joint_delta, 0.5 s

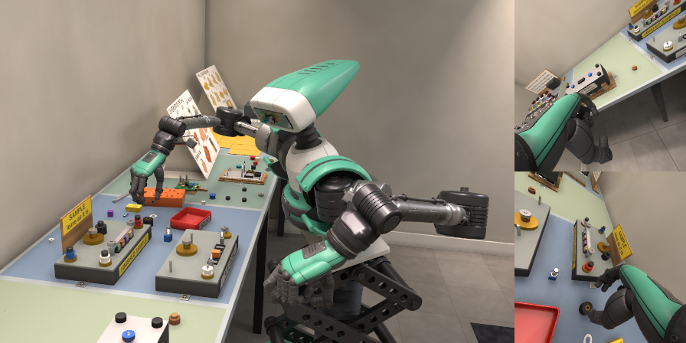R joints 116 58 -87 115 87 -62 19, 543 -114 93, 0 1 -100, 76 65 0, 41, tips 15 18 125, 24 75 125, 6 74 125, -10 40 66, -22 39 60. L joints 96 136 -63 105 126 -74 -36, 283 580 167, 1 0 -100, -99 16 -1, 23, tips 16 -20 107, 17 -73 108, 6 -43 74, -10 -40 66, -22 -39 60. Torso joints 115. Base. Camera 509 1290 663, -19 -93 -33, -98 18 5

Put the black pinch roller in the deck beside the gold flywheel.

R469520491497485527475499t500500500i500500500m500500500r500500500l500500500 L500500500500500500500499t499500500i500500500m500500500r500500500l500500500 B500500500
